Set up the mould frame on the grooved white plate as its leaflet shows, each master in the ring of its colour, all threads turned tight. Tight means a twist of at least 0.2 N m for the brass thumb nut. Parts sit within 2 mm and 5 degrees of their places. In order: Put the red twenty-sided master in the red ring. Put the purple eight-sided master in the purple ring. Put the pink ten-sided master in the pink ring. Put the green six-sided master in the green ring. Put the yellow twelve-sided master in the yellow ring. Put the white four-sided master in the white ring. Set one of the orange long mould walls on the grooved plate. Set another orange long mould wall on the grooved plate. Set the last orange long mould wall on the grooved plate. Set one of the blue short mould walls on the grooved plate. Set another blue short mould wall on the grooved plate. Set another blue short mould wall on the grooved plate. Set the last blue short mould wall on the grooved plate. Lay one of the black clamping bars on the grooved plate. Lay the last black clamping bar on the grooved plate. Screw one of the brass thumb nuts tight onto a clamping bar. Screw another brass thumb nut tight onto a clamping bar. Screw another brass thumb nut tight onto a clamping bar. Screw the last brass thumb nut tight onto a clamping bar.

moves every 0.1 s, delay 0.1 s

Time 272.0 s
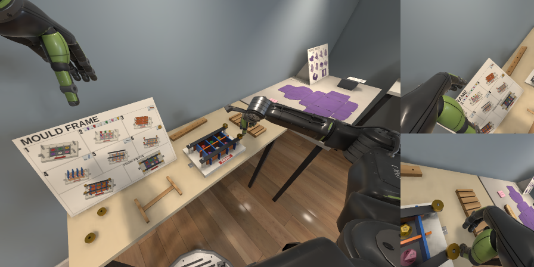C543 R554615378500600500524500597031t511527623i524574626m506574625r490541566l479539559e608567304 L441532319500600500530500405096t515512623i521394624m504394625r487393622l472396602e391517255

R487499491t503489502
R485499493t505492501
R487499490t507496501
R492499487500496500500t506500500
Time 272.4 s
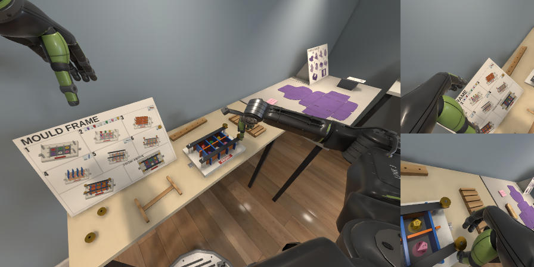C543 R550616374500600500523500597044t513515625i524574626m506574625r490541566l479539559e607567305 L440532319500600500530500405096t515512623i521394624m504394625r487393622l472396602e391517256

R497499490500479500500t501504500
R500499496500461501500t500505500
R501499498500455501500t499505500e517490482
R501499499500457501500
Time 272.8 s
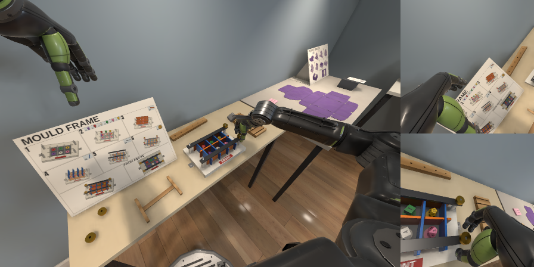C543 R549616371500600499484501599040t516518625i523574626m506574625r490541566l479539559e612566300 L441532319500600500530500405096t515512623i521394624m504394625r487393622l472396602e391517256

R499498500500460501500
R499498500500461501500
R499498500501461501500
R500498499501460501500
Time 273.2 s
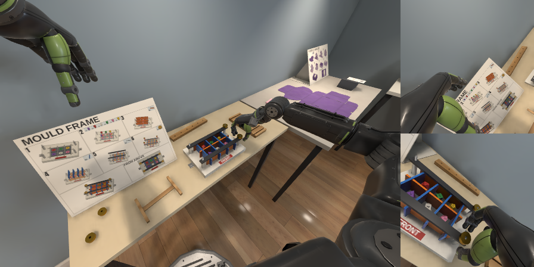C543 R549616371500600499430501572038t515520625i523574626m506574625r490541566l479539559e615564297 L440533320500600500530500405096t515512623i521394624m504394625r487393622l472396602e391518256

R500499498500458501500e486503516
R499499499500456501500
R499498500500452500500
R499499498500461500500
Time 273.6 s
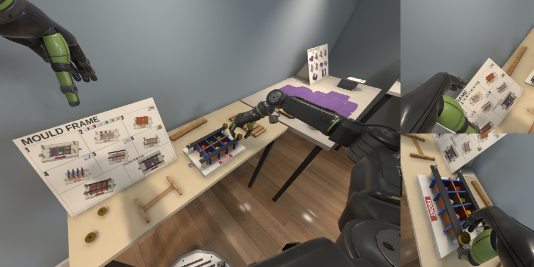C543 R549616371500600499401500515038t515520625i523573626m506574625r490541566l479539559e609566303 L440532320500600500530500405096t515512623i521394624m504394625r487393622l472396602e391518256

R498498498500481501500
hold
hold
hold
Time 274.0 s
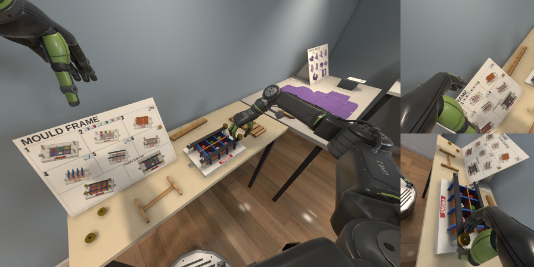C543 R549616371499600499401499488038t515520625i523573626m506574625r490541566l479539559e602568309 L441532319500600500530500405096t515512623i521394624m504394625r487393622l472396602e391517255

hold
hold
hold
R500499500501500499500t500506500i500494500m500496501
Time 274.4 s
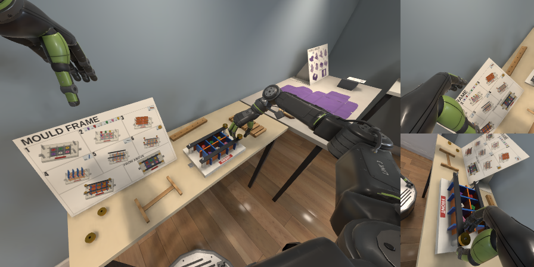C543 R549616371499600499401499489038t515520625i523573626m506574625r490541566l479539559e602568309 L441532319500600500530500405096t515512623i521394624m504394625r487393622l472396602e391517255

R500499500502500498500
Rt500506500i500494500m500495500
R500499499t500506500i500494500m500494500
Rt500505500i500494500m500494500
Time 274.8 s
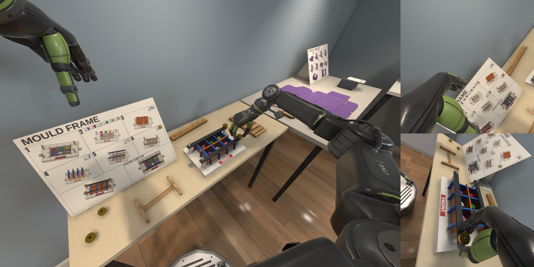C543 R549616372501600501401501489026t515527625i523567626m506569626r490541566l479539559e602568309 L441532319500600500530500405096t515512623i521394624m504394625r487393622l472396602e391517256

Rt500501500i500494500m500494500
Ri500498499m500494499
Rt500509497i500496498m500496498
Rt501522493i499491497m499492496r500500498l500500498
Rt503532488i498486495m499488494r500500497
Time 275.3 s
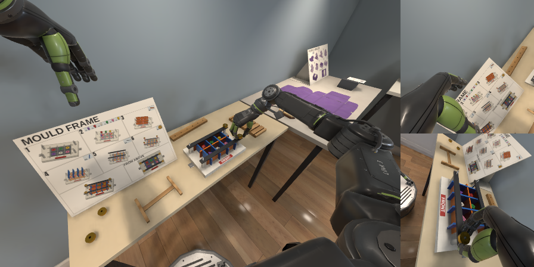C543 R549616372501600501401501489020t515528625i524563625m506563626r490541566l479539559e602568309 L441532319500600500530500405096t515512623i521394624m504394625r487393622l472396602e391517256

Rt503533487i497484495m499486494l501500497
R499498499500501500500t503531487m500486493r500500497
R499498499500508500500r500500497l501501497
R499499499501515500500m500485493
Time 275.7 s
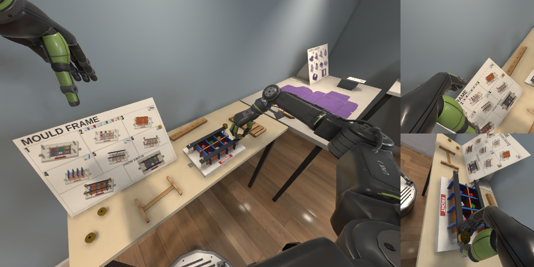C543 R549616372501600500400501491017t516531624i524562625m506563625r490540562l479539556e602568309 L441532319500600500530500405096t515512623i521394624m504394625r487393622l472396602e391517256

R499499499501518500500r500500497l500500498
R499499499500518500500l500500498
R499499499500518500500r499501497l500500498
R499498499501518500500
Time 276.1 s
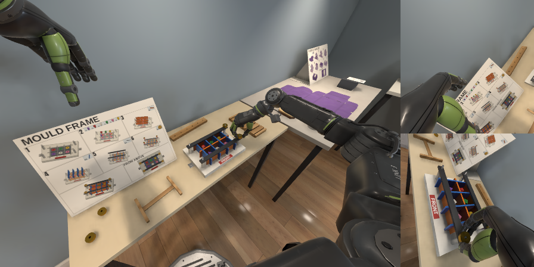C543 R549616372501600500402500518017t515530624i524562625m507563625r491540559l479540553e607567305 L440532319500600500530500405096t515512623i521394624m504394625r487393622l472396602e391517256

R499498499501518500500l500501498
R499498499501518500500
R499498499501518500500t505531487r500501499l500501499e508494492
R499498499500517500500
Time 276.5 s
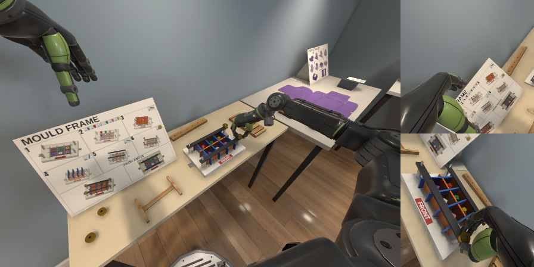C543 R549616372500600501410500544017t514530624i524562625m507563625r490541557l478541551e612566300 L440532320500600500530500405096t515512623i521394624m504394625r487393622l472396602e391518256

R499498500500511500500
hold
hold
R499498499500506500500
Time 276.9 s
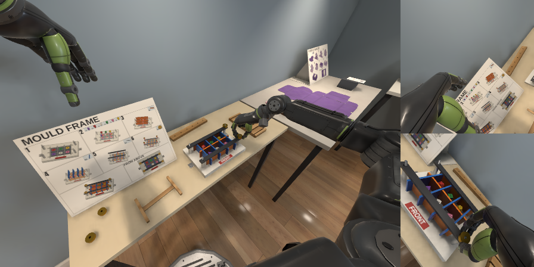C543 R549616372500600501417500555017t515530624i524562625m507563625r490542556l478541551e613565299 L440532320500600500530500405096t515512623i521394624m504394625r487393622l472396602e390518256

R499498499500513500500
R499498499501515499500
R499498499501515499500
R499498500501515500500
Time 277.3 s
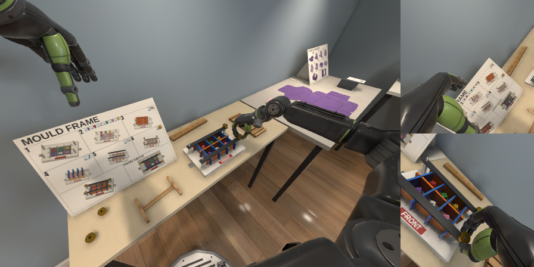C543 R549616372501600501428500570017t515530624i524562625m507563625r490542556l478541551e614564297 L440532320500600500530500405096t515512623i521394624m504394625r487393622l472396602e390518256

R499498500500514500500
R499498500500509500500
hold
hold
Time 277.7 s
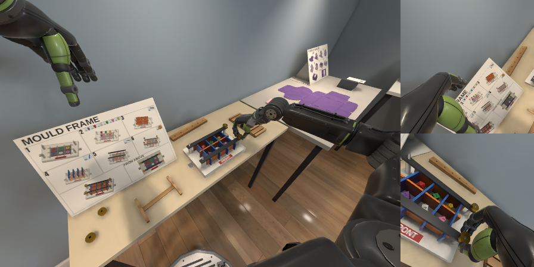C543 R549616372501600501441500580017t515530624i524562625m507563625r490542556l478541551e615564297 L440532320500600500530500405096t515512623i521394624m504394625r487393622l472396602e391518256

R499498500501506500500
R499498500501513500500
R499498500500515500500
R499498500500515500500
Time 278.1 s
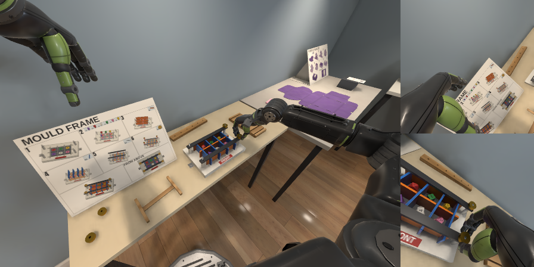C543 R549616372500600501451499587017t515530624i524562625m507563625r490542556l478541551e615564297 L440532320500600500530500405096t515512623i521394624m504394625r487393622l472396602e391518256

R499498500501515500500
R499498500501514499500e497499504
R499498500500509499500
hold
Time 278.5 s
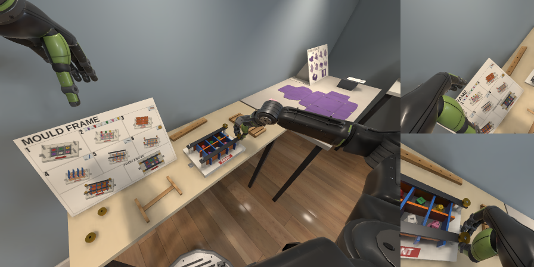C543 R549616372501600501470499595017t515530624i524561625m507563625r490542556l478541551e614564298 L440532320500600500530500405096t515512623i521394624m504394625r487393622l472396602e391518256

hold
R500498500500507500500
R500498500501513500500t506532487i497485494m499486494r500501499l500501500
R499498500501515500500
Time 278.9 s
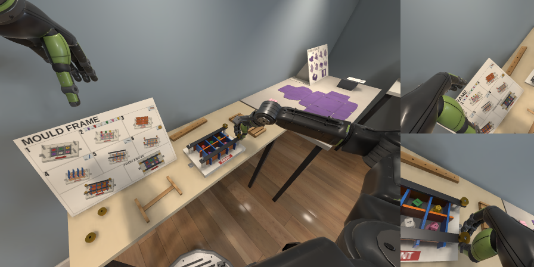C543 R549616372500600501478499598017t515530624i524561625m507563625r490542556l478541551e614564299 L440532320500600500530500405096t515512623i521394624m504394625r487393622l472396602e391518256

R499498500500515500500
R499498500500515499500
R499498499500514499500
R499498499500509500500
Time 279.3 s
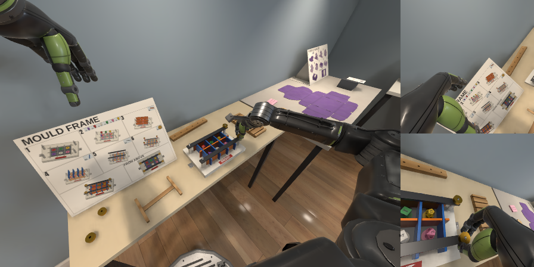C543 R549616372501600501501499600017t516530625i524561625m506563625r490543556l478542551e611565301 L440532320500600500530500405096t515512623i521394624m504394625r487393622l472396602e391518256

hold
hold
R500498500500506499500
R499498500501513499500
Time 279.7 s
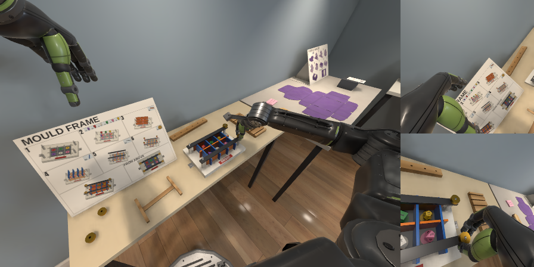C543 R549616372500600501507499600017t516530625i524562625m506563625r490543556l478542551e610566302 L440532320500600500530500405096t515512623i521394624m504394625r487393622l472396602e391518256

R499498500501515500500e491500509
R500498500500515500500
R500497500500516499500
R499497499500515499500
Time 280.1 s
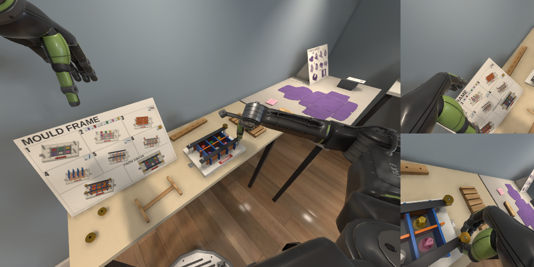C543 R549617372500600501529499596017t515530625i524561625m506563625r490543556l478542551e607566305 L440532320500600500530500405096t515512623i521394624m504394625r487393622l472396602e391518256

R500498500500509500500
R500498500
hold
hold
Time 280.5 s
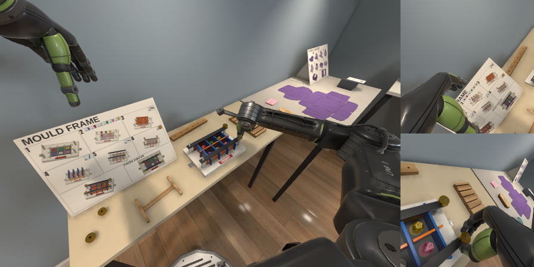C543 R549616372500600501539499592017t513530624i524561625m506563625r490543556l478542551e605567307 L441532320500600500530500405096t515512623i521394624m504394625r487393622l472396602e391518256

R500498499500507499500
R500498499500514499500
R500498500500515500500
R500498499501515500500
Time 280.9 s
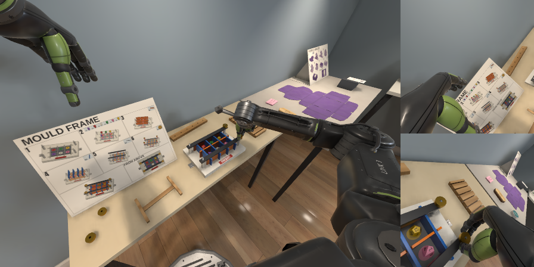C543 R549617371501600500551499586017t512531624i524561625m506563625r490543556l478542551e602568309 L440533320500600500530500405096t515512623i521394624m504394625r487393622l472396602e391518256

R500498499501516500500t510532486
R500498499500515499500
R501498499500509499500
Rt512531487i497485494m499485493
